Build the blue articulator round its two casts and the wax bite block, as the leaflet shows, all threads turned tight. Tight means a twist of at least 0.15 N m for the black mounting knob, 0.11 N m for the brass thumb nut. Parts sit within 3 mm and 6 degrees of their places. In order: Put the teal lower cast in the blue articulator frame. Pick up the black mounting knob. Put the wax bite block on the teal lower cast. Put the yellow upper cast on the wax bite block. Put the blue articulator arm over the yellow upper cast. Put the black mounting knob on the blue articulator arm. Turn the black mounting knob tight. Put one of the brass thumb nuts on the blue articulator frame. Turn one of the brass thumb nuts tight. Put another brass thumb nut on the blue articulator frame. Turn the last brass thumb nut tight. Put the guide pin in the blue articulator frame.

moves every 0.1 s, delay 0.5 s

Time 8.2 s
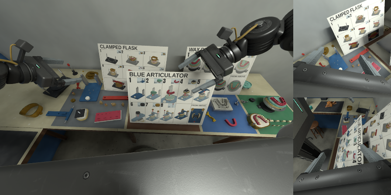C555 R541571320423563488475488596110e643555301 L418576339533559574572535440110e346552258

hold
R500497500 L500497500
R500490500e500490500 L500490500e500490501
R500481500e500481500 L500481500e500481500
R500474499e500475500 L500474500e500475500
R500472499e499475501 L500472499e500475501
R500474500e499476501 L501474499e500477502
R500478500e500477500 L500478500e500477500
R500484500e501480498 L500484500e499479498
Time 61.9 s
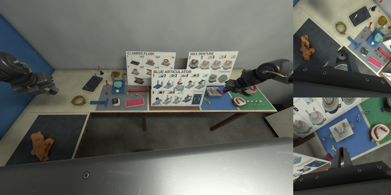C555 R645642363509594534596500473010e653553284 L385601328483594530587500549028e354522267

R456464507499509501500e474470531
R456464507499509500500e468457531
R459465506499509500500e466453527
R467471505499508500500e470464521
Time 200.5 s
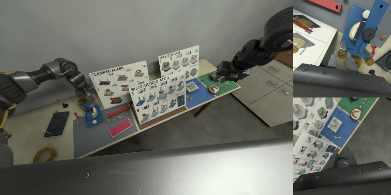C555 R602601347511594533595500468026e643522293 L402657354500600500415500448025e376568303

L500501500500559500500
L501501500500559500500
L501501500500560500500e503489504
L501501500500560500500
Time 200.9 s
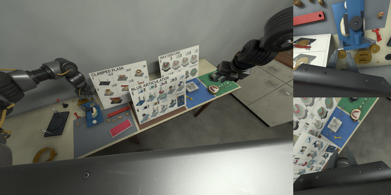C555 R602600347511594533595500468026e643522293 L401657354500600500400500506025e376566304

L501501500500556500510
L501501499500537500509
L501501499500516500500
hold
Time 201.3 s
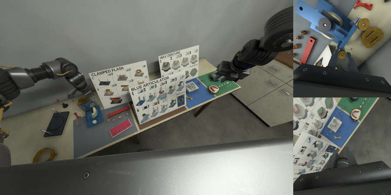C555 R602600347511594533595500468026e643522293 L401657354500600500436500577025e376562305

L499499500500496500500
L499499500500477500500
L500500500500455500500e499506499
L500500500500443500500
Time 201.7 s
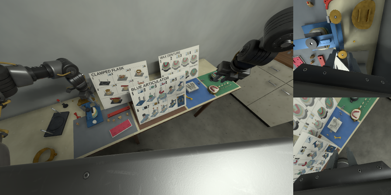C555 R602601347511594533595500468026e643522293 L402657353501600500494500600034e377558306

L500499500500441500500
L500499500500440500500
L500500500500440500500
L500500500500440500500e500508499
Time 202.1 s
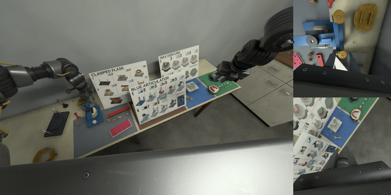C555 R602601347511594533595500468026e643522293 L401657354500600500476500597034e377559306

L500500500500440500500
L500500500500441500500
L500500499500444500500
L500500500500463500500
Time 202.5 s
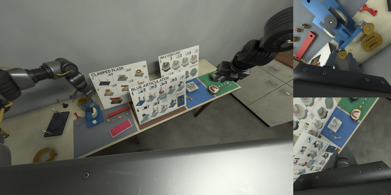C555 R602601347511594533595500468026e643522293 L402657354500600500413500549034e376563304

L500500500500484499500
hold
L500500499500500500486
L500500500
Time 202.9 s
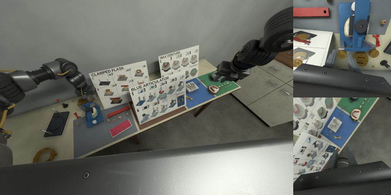C555 R602601347511594533595500468026e643522293 L401657354500600500405500469034e376567304

hold
hold
hold
L500500500500500500494
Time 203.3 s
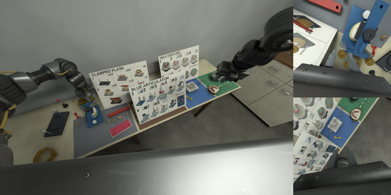C555 R602601347511594533595500468026e643522293 L402657354501600500415501448034e376569303

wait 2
L500500500500523500500
L500501500500546500500e500490502
L500501500500559500500
L500501500500560500500
L500501500500560500500
L501501500500559500500
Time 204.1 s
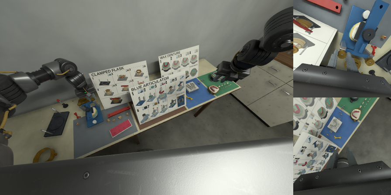C555 R602601347511594533595500468026e643522293 L402657354500600500415500448026e376569303

L501501500500559500500e503488504
L501501500500560500500
L501501500500560500500
L501501500500556500510
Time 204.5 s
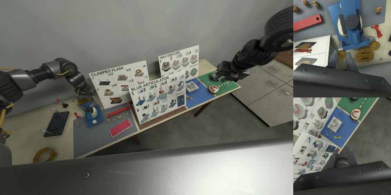C555 R602600347511594533595500468026e643522293 L401657354500600500401500516026e376565304

L501501500500537500508
L500500500500515500500
hold
L500500499500497500500
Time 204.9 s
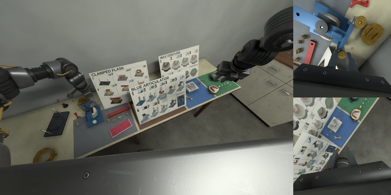C555 R602601347511594533595500468026e643522293 L401657354500600500444500583026e377561305

L500500499500477500500
L500500500500456500500e498504497
L500499500500443500500
L500499500500441500500
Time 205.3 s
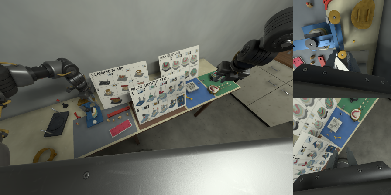C555 R602601347511594533595500468026e643522293 L401657354500600500495500600034e377559306

L500500500500440500500
L500500500500440500500
L500500500500441500500
L500500500500440500500e500508499
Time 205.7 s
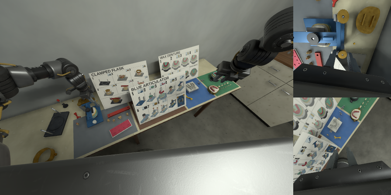C555 R602601347511594533595500468026e643522293 L401657353500600500466500594034e377560306

L500500500500441500500
L500499500500444500500
L500500499500463500500
hold
